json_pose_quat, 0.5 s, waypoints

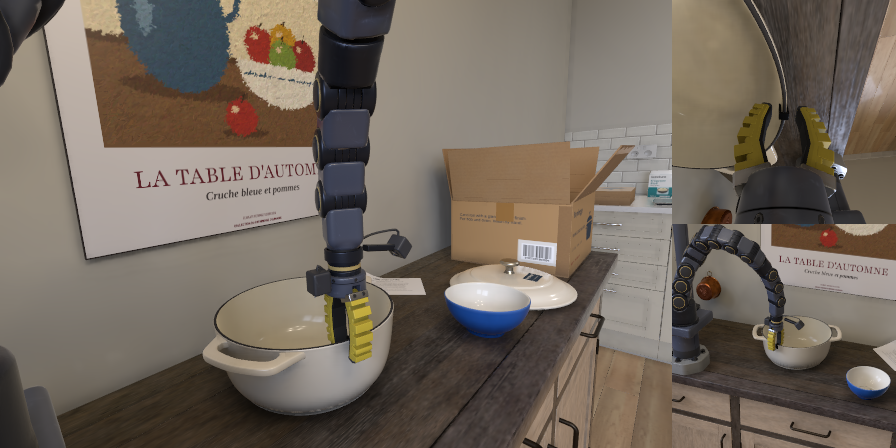R 333 72 115, -1 -1 -100, -27 -96 1, 29. Camera 51 -200 327, 70 70 -17, 70 -71 -6
{"arm": {"position": [0.333, 0.072, 0.115], "rotation": [0.003, 0.991, -0.135, -0.003], "gripper": 0.029}}

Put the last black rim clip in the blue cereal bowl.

{"arm": {"rotation": [0.000, 0.991, -0.134, -0.006], "gripper": 0.000}}
